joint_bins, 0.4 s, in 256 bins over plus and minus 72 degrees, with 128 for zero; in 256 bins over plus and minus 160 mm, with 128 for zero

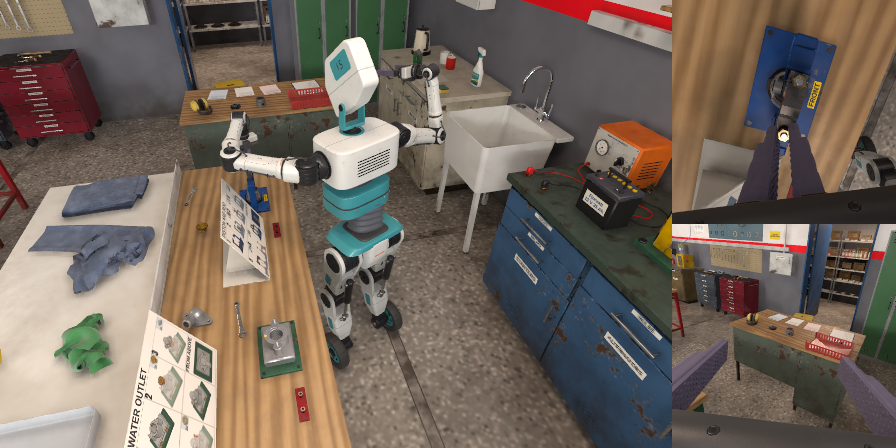R joints 9 66 66 119 -95 89 10, 390 -495 564, 98 8 -19, 7 -100 -6, 128. L joints 93 41 -84 78 -90 98 36, 545 263 220, 0 0 -100, -3 -100 0, 12. Torso joints 399. Base. Camera -1095 954 1235, 63 -46 -62, -61 -79 -2

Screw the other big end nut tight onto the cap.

128 128 128 128 128 128 128 255 127 128 129 128 127 129 39 0 128 128 128 128
